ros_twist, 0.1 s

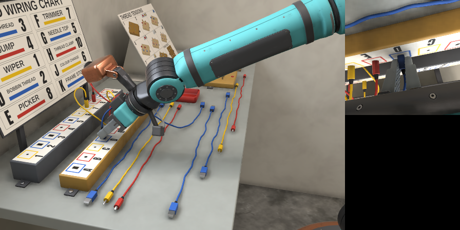R 763 149 54, 72 4 -69, -6 100 -1, 11. Base. Camera 359 843 455, 28 -87 -41, -95 -31 0

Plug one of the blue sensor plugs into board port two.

twist: {linear: {x: -0.002, y: -0.001, z: 0.028}, angular: {x: 0.00, y: 0.00, z: 0.00}}
gripper: {position: 0.000}
cmd_vel: {linear: {x: 0.000, y: 0.000}, angular: {z: 0.00}}
